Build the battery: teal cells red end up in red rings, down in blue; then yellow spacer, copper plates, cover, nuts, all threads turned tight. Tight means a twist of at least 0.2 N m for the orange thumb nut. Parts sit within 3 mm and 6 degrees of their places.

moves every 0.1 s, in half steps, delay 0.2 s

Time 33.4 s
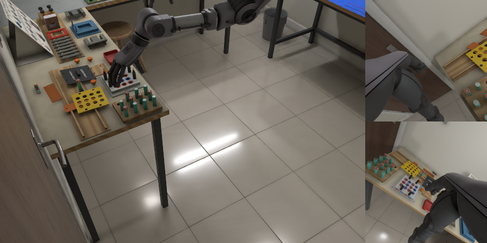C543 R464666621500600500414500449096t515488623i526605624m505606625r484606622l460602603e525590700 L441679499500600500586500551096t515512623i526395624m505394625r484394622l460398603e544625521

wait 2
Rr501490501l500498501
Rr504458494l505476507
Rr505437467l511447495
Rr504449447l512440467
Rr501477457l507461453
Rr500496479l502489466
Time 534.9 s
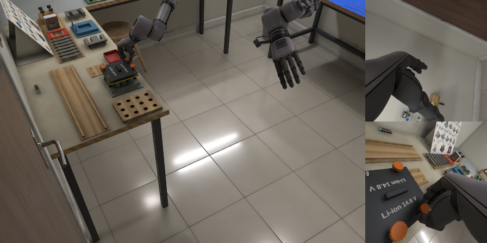C543 R422721592500600500414500552017t514530624i522561625m505562625r489540561l473538556e482647647 L579666472540578451531539587096t515512623i526395624m505394625r484394622l460398603e617646582

R500498500500524500500r500501497l500501498
R501498502500532500500
R502498503500538500500
R504498502500540500500i498481493r500501499l500501498
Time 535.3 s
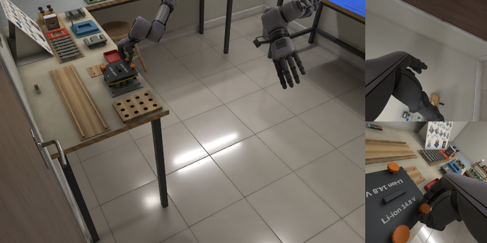C543 R422721592500600500422500562017t512530624i522561625m505562625r488540558l473538554e481648645 L579666472540578451531539587096t515512623i526395624m505394625r484394622l460398603e617646582

R505500504502542499500
R505500504502544499500t512535485m500479490r500501499
R508498504500542497500
R509500506500538497500
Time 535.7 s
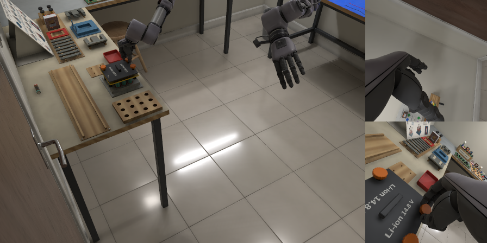C543 R422721592499600500444500583017t509530623i522560625m505564626r488542557l472539551e478649639 L579666471540578451531539587096t515512623i526395624m505394625r484394622l460398603e617646582

R510500503500532497500
R510500503500528497500t512535484i499484493m500478489r500501499l500501499
R508500501502520499500
hold
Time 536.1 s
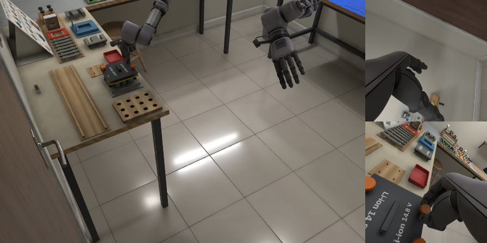C543 R421721592499600500466500594017t511530624i522560625m505563626r488542556l472539551e473650634 L579666472540578451531539587096t515512623i526395624m505394625r484394622l460398603e617646582

hold
R508500501t513534485m500480490
Rt506517495i499492497m500490496
Rt499500500i500499500m500500501
Rt500499500i500501500m500501500
R507502500499502498500
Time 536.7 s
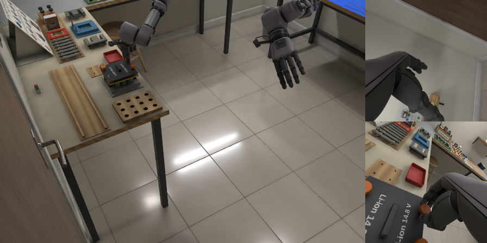C543 R422721592499600501471499596017t511530624i522560625m505563626r488543555l472540550e472650633 L579666472540578451531539587096t515512623i526395624m505394625r484394622l460398603e617646582

Rt500500499i500500499m500501499
Rt500499499i500500499m500501499
Rt500495500i500504500m500505500r500499501l500500501
R503500500t502493501i501509500m500507500r500499505l500499504
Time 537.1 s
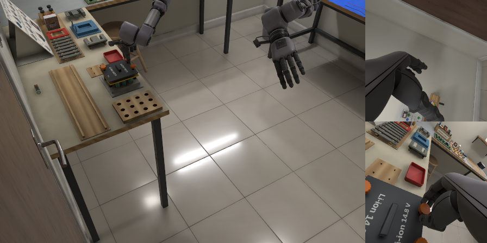C543 R422721592499600500472500596022t511528623i522564625m505565626r488543555l472540550e472650633 L579666472540578451531539587096t515512623i526395624m505394625r484394622l460398603e617646582

Rt503495501i501509500r500497506l501498506
Rt503498501i500505500m500502500r500498507l501498506
R500500500i500500499r500499505l500499504
Rt502500500i500498500r500500504l500499503
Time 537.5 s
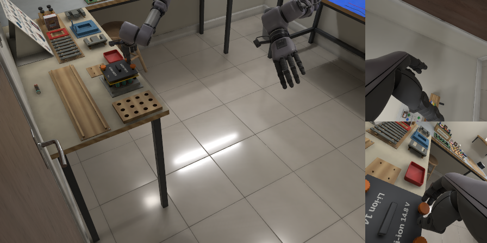C543 R423721592500600500472500596036t513522624i523573625m505572626r489540561l473538556e472650633 L579666472540578451531539587096t515512623i526395624m505394625r484394622l460398603e617646582

R500496500
R500488500r500500502
R500478500
R500470500
